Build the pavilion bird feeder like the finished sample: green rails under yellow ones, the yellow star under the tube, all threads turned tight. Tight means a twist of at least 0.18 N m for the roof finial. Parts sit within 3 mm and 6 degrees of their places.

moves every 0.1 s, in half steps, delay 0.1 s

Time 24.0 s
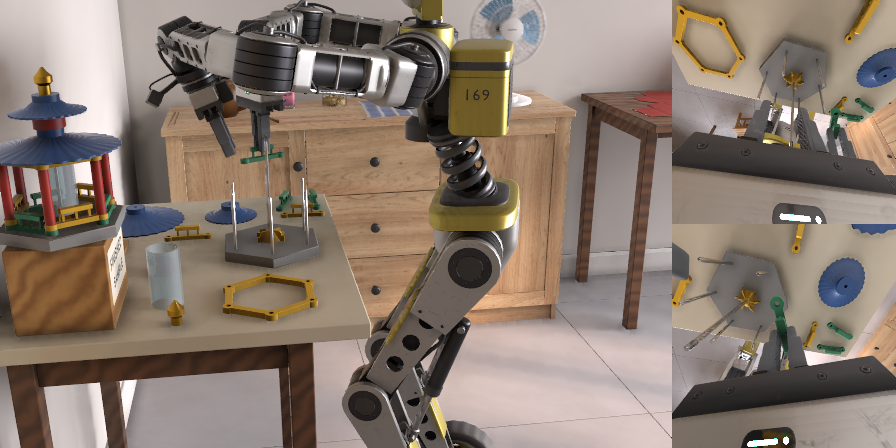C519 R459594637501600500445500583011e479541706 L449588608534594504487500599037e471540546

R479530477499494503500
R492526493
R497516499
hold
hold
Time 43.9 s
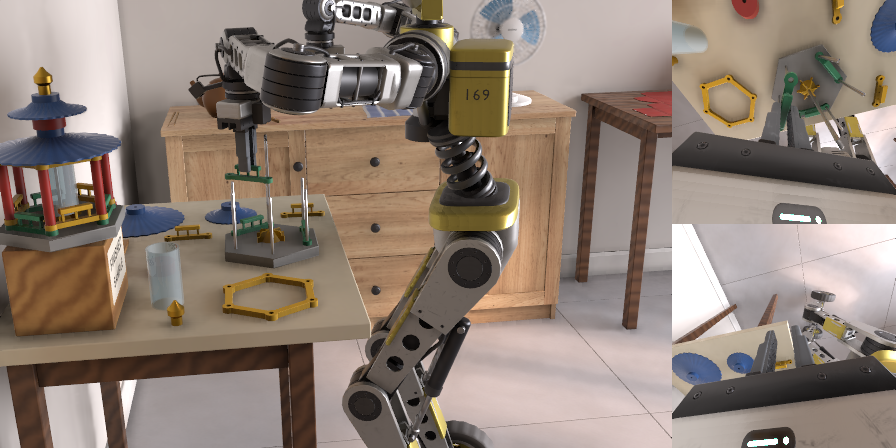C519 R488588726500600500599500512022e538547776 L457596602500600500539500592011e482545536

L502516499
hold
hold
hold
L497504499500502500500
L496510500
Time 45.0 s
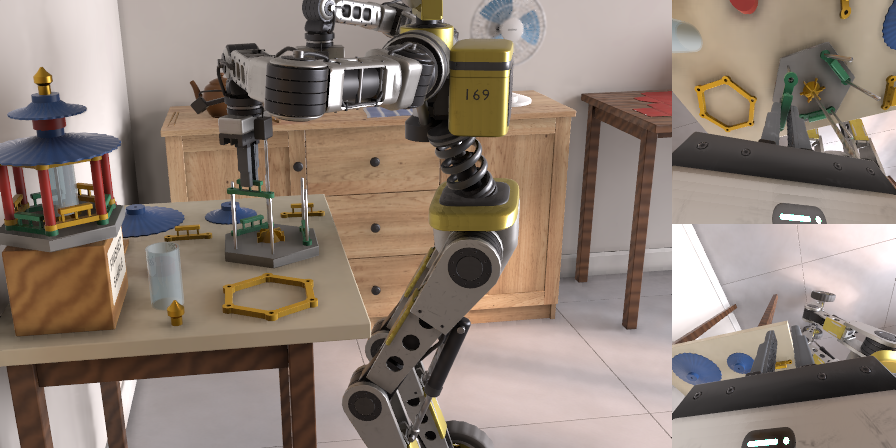C519 R488588726499600500599500512022e538547776 L457602602500600500540500592011e483547535

L500512500
hold
hold
L500502500
L500514500
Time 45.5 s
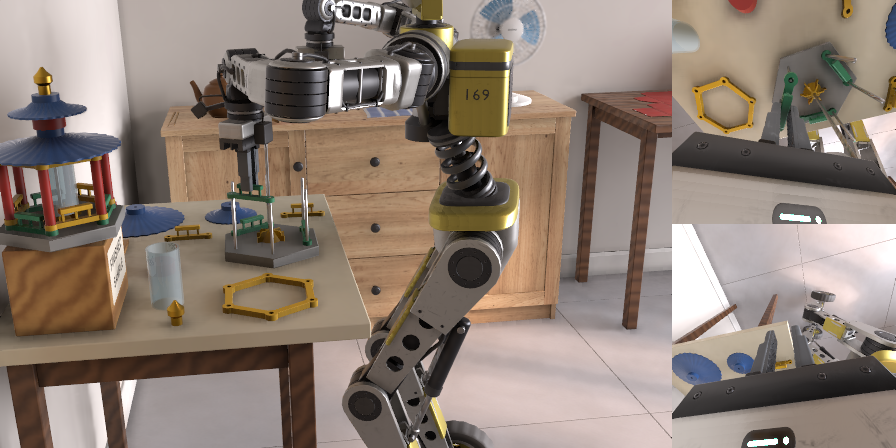C519 R488588726500600500599500512022e538547776 L457604602500600500540500592011e483548535

L500530500
L500558500
L500580500
L500584500e490516507
L498574501
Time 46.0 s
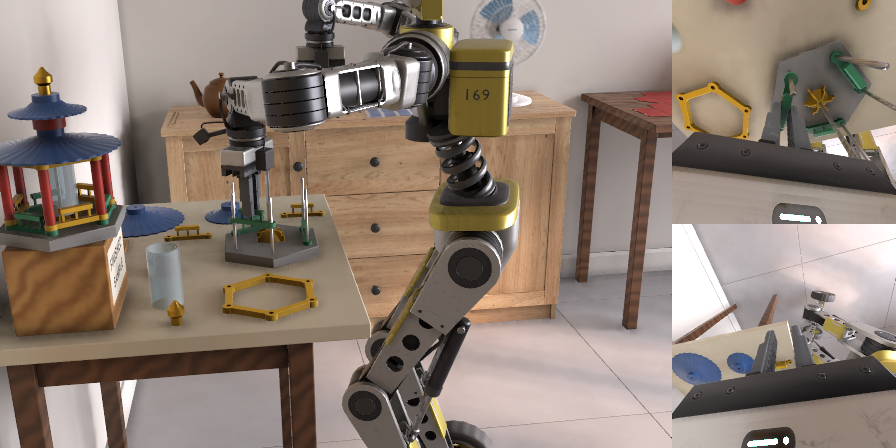C519 R488588726500600500599500512022e538547776 L457618602500600500540500592011e482551535

L500552500
L500532500
L500518500
L500508500500500500511
hold
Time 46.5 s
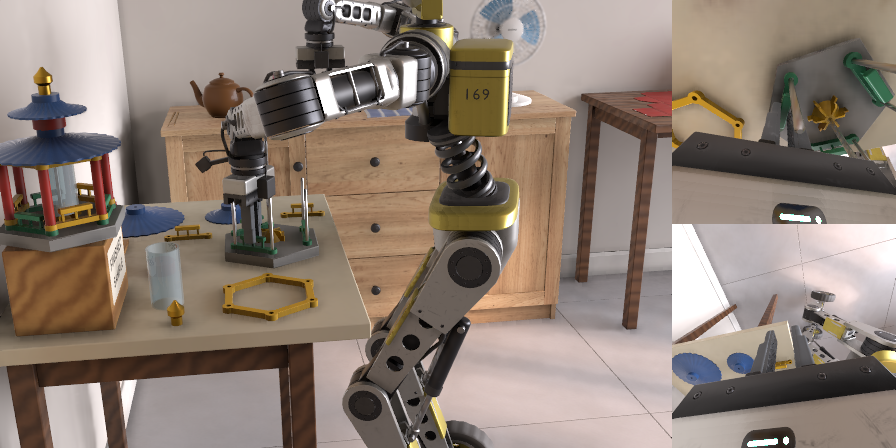C519 R488588726499600500599500512022e538547776 L457628602500600500540500592011e480554536

hold
hold
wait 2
R498486496 L499484498
R497478490500496500500 L500464496
R495498473500482500500 L495436478
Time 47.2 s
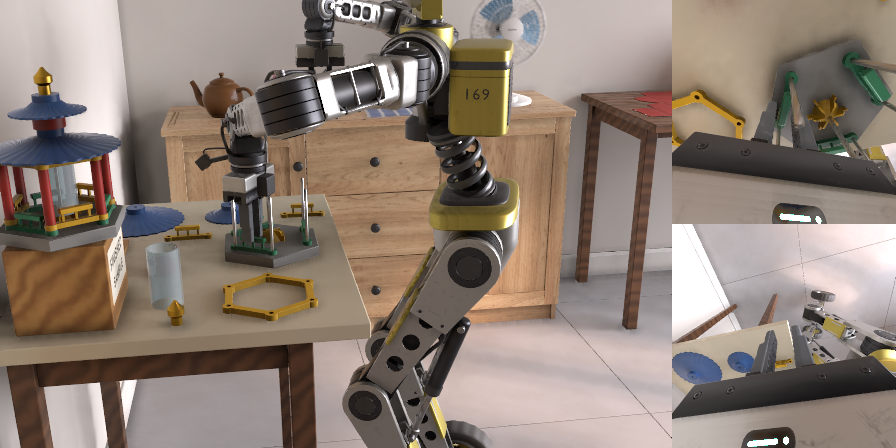C519 R488587726499600500599501512022e538547776 L457626602500600500540500592022e481554536

R493528454502468499504 L493414459
R489552438502450499500 L493396459
R486564429500438500500e433510478 L494388470
R485566422497430499500 L496394479
R485560418498426501500 L498410483
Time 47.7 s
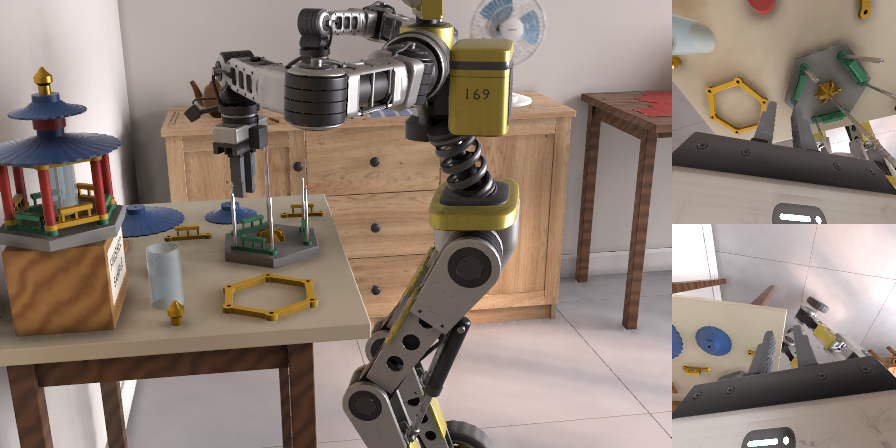C519 R485597711500600501586500552026e525547773 L455600593499600500540500592022e490549530

R484554416500424500500 L497436486
R483548414500424500500 L496462488
R483544410500426500500 L497484495
R483540405498428501500e421514428 L499496498
R482540404498434501500e428516420 Le502496499
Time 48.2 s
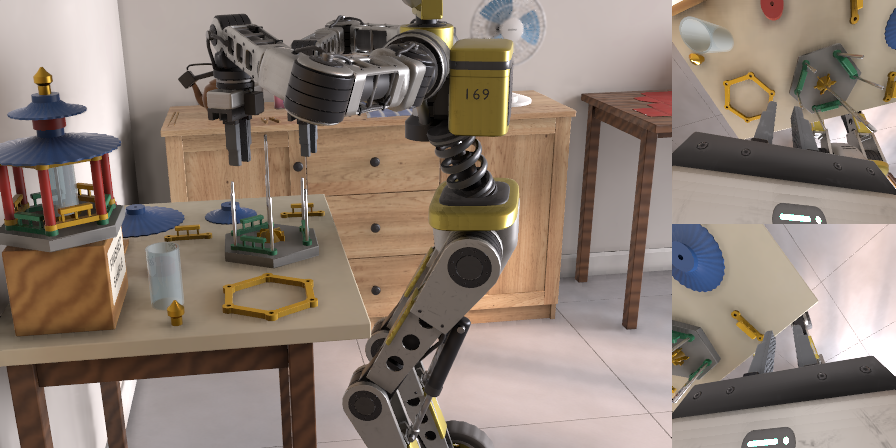C519 R481611687500600501531499595026e502554759 L455588590500600500540500592022e491547530

R482542408500442500500
R485552427500460500500
R490558449498480501500
R495546473498494501500
R499530489
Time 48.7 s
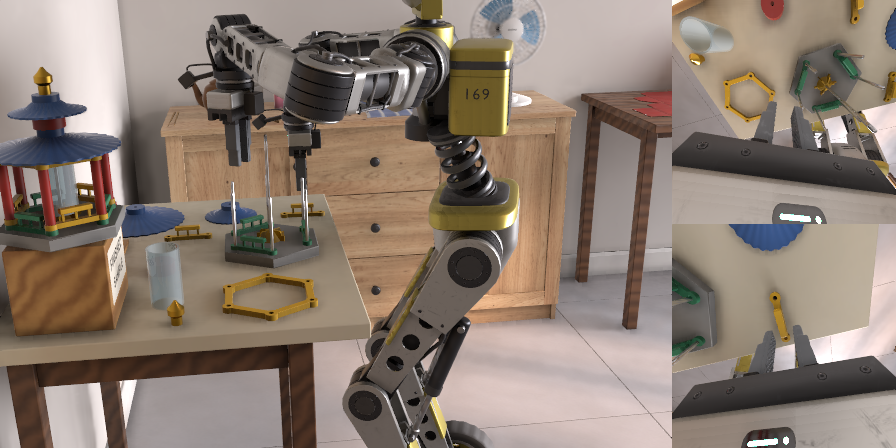C519 R477625668500600500493500600026e487561739 L455588590500600500540500592022e491547530

R499516498
R500506500500500500500
hold
hold
R501512502
R501526502
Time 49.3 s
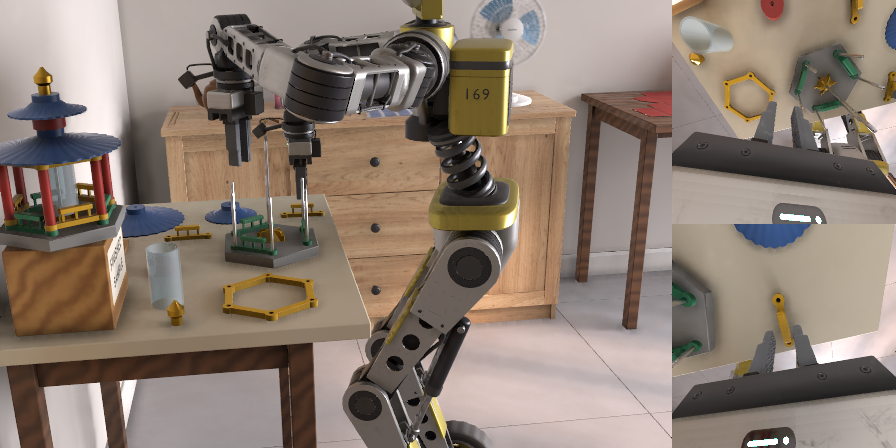C519 R477628667500600500493500600026e487563738 L455588590500600500540500592022e491547530

R501530502
R501524502
R500516500
R500508500498500501474
hold
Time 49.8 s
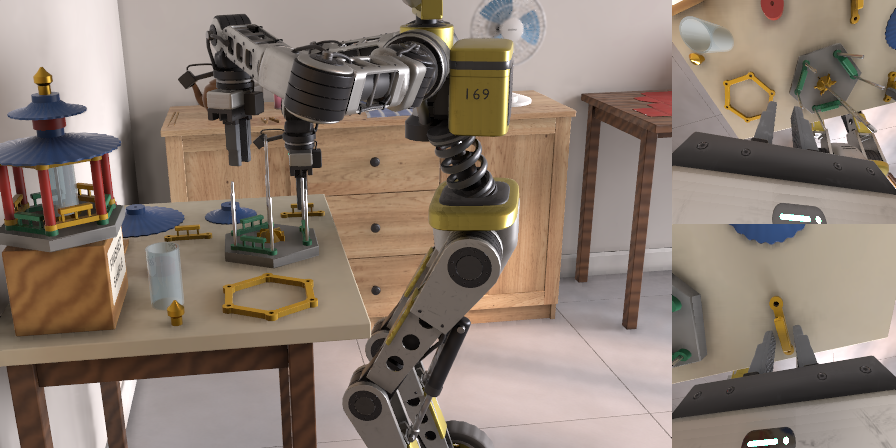C519 R477634667500600500493500600026e487567738 L455588590500600500540500592022e491547530

R500500500500500500500
hold
R500498500
R500486500
R499470498
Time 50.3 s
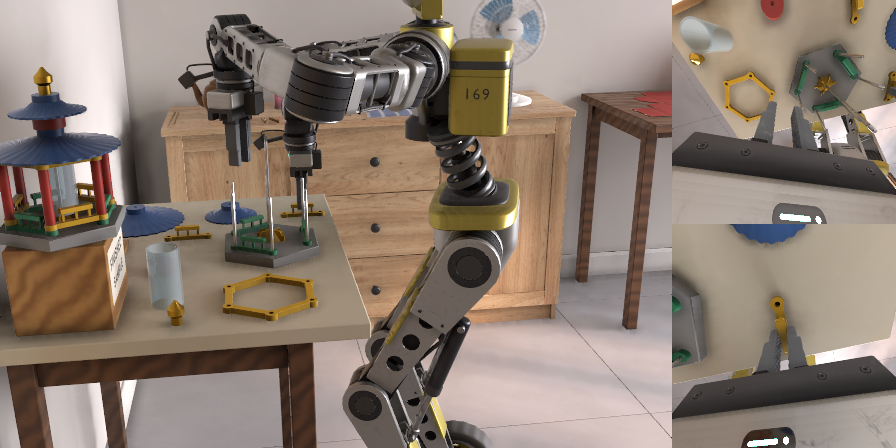C519 R477634667500600500493500600011e487567738 L455588590500600500540500592022e491547530

R496448484500508500500
R494428465500516500500
R490422445500524500500
R485422427500532500500
R483424419500538500500
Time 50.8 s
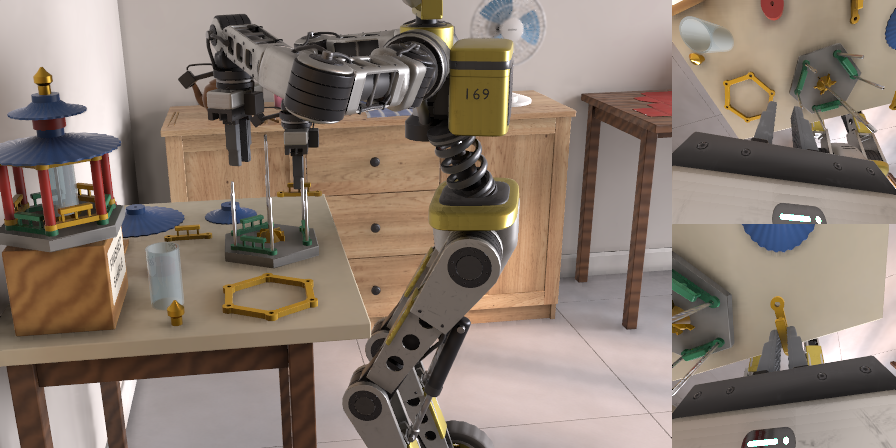C519 R476619660500600500504500600011e483560732 L455588590500600500540500592022e491547530

R485424418500538500500
R485428422500534500500
R485436431500528500500
R489458443500518500500
R491480455498510501500
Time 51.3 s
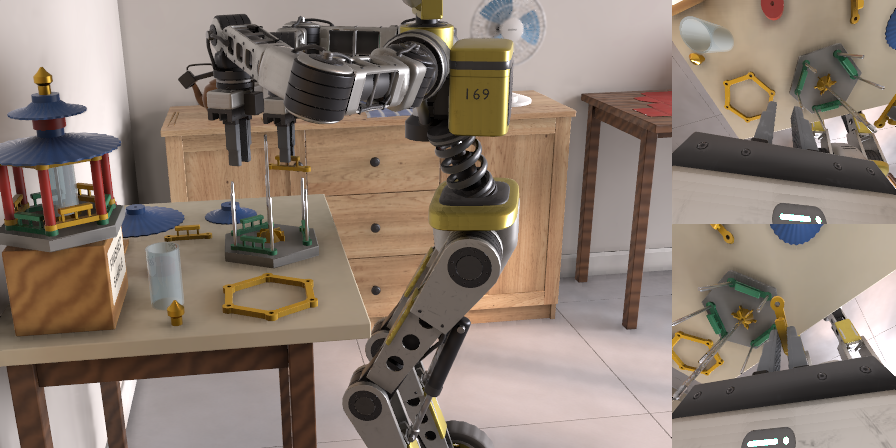C519 R472599639500600500535500594011e478550711 L455588590500600500540500592022e491547530

R494502474
R497516490
hold
R500506500
hold
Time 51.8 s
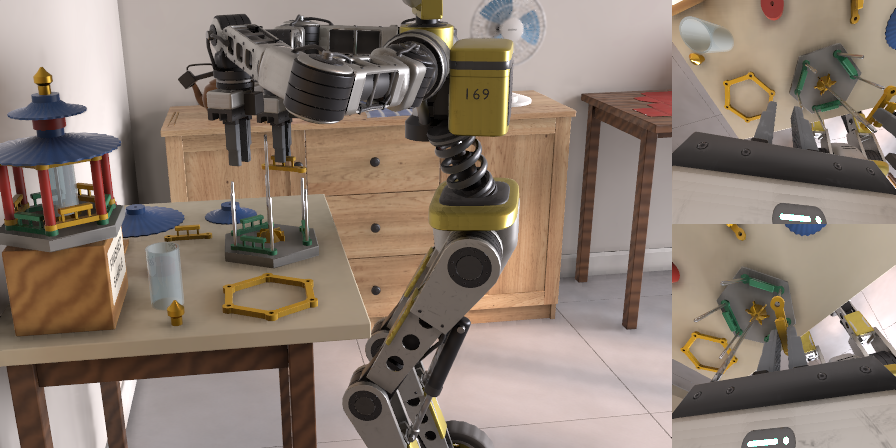C519 R470599633500600500540500592011e478549705 L455588590500600500540500592022e491547530

hold
hold
R500504500
R500508500
R500512500
R500512500
